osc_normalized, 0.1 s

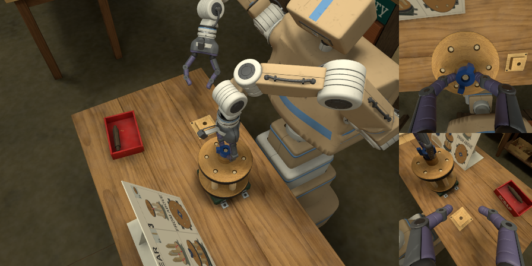R 385 -162 243, 43 48 -77, 75 -67 0, 50, tips 0 -33 146, 0 33 146. L 423 89 202, 0 0 -100, -3 -100 0, 30, tips 0 24 145, 0 -23 146. Base. Camera 719 543 1044, -25 -53 -81, -89 45 -2

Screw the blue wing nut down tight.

[0.000, 0.000, 0.000, 0.000, 0.000, 0.000, 0.21, 0.000, 0.000, 0.000, 0.000, 0.000, 0.000, 0.000, 0.000, 0.000, -0.005, -0.004, -0.309, 0.75, 0.000, 0.000, 0.000, 0.000, -0.006, 0.006, 0.000, 0.000, 0.000]
